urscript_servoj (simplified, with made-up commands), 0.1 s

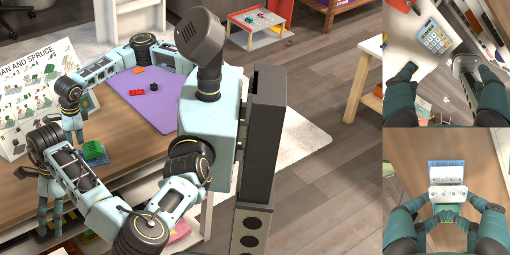R joints 81 37 -89 93 -99 84 -62, 505 -139 87, 3 0 -100, 47 -88 1, 56, tips 18 -33 130, 19 40 131, -19 6 125, -19 -4 125. L joints 151 77 -129 120 111 -102 131, 369 324 286, 0 0 -100, 0 -100 0, 112, tips 19 66 131, 19 -66 131, -19 -66 131, -19 66 131. Torso joints 642. Base. Camera -25 1112 1231, 8 -77 -63, -99 -14 3
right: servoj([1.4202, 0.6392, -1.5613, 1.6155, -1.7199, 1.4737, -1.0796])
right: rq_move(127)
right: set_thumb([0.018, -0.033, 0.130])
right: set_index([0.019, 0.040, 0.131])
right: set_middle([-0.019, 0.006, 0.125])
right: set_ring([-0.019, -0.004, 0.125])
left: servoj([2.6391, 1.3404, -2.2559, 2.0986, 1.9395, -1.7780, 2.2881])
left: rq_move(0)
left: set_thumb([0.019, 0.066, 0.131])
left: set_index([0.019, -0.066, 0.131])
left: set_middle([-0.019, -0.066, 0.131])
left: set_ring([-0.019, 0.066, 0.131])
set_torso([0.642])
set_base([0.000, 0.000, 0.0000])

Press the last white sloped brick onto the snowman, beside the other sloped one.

right: servoj([1.3918, 0.6511, -1.5801, 1.6467, -1.7794, 1.4166, -1.0499])
right: rq_move(160)
right: set_thumb([0.018, 0.000, 0.119])
right: set_index([0.019, -0.011, 0.110])
right: set_middle([-0.019, -0.018, 0.109])
right: set_ring([-0.019, 0.020, 0.108])
set_base([0.000, 0.000, 0.0001])
